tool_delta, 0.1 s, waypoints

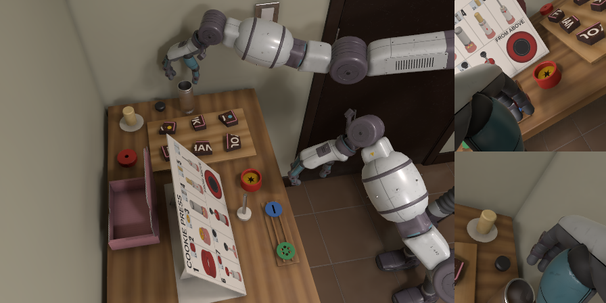R -163 991 1087, 1 100 0, -94 1 33, 70, tips 22 13 153, 30 103 155, 6 103 155. L 260 1061 708, 1 100 1, 99 -1 17, 66, tips 21 -15 153, 30 -101 155, 6 -101 154. Base. Camera 2022, 0 80 60, 100 0 0

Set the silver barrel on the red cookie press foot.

R502502504498500499501i500500500 L500500500501498500501t500500500i500500500m500500500 B500500500
